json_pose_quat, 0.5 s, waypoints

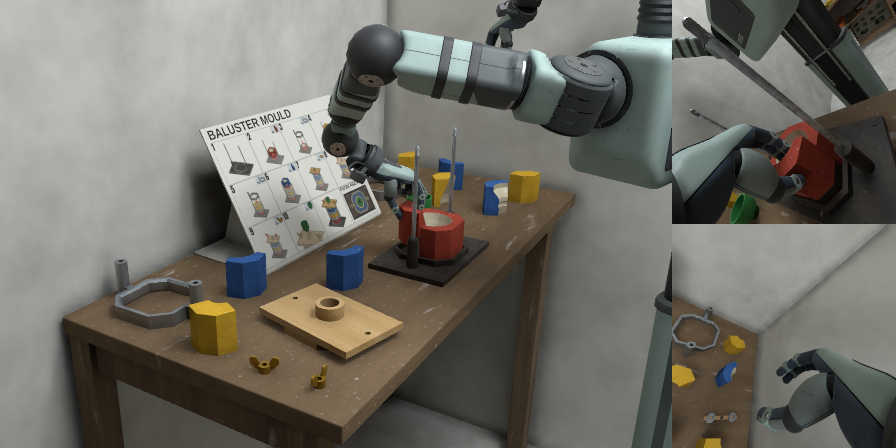R 518 -230 341, 1 0 -100, 94 -34 1, 43, tips 13 11 104, 20 67 105, 5 67 105, -8 34 55. L 399 198 104, -12 -19 -97, 48 85 -22, 23, tips 13 -22 104, 20 -57 105, 6 -58 105, -8 -36 47. Base. Camera -501 1211 598, 69 -63 -36, -67 -74 0
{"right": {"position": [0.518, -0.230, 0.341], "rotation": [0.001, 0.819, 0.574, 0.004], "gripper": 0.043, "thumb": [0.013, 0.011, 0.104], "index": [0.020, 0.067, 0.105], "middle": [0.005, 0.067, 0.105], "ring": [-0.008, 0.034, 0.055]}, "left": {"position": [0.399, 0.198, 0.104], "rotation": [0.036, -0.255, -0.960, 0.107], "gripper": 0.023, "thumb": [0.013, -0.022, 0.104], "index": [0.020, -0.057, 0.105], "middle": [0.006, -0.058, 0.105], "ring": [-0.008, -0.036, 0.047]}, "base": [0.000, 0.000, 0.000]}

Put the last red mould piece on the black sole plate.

{"right": {"gripper": 0.044, "middle": [0.005, 0.068, 0.106], "ring": [-0.008, 0.033, 0.055]}, "left": {"position": [0.400, 0.197, 0.095], "rotation": [0.034, -0.255, -0.960, 0.108], "gripper": 0.008, "thumb": [0.016, -0.048, 0.094], "index": [0.019, -0.044, 0.101], "middle": [0.005, -0.045, 0.100], "ring": [-0.008, -0.035, 0.048]}}
